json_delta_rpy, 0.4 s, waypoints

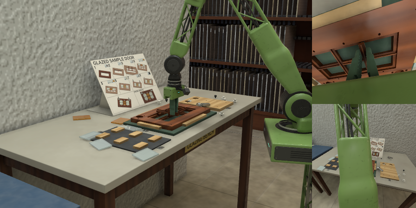R 604 -1 24, 0 0 -100, 40 92 0, 13. Base. Camera 364 1616 497, 19 -95 -25, -98 -20 0

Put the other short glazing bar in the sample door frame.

{"arm": {"position": {"x": 0.0, "y": 0.0, "z": -9.2}, "grip": 0.08}, "base": {"forward": -0.1, "left": -0.2, "turn_left": 0.0}}
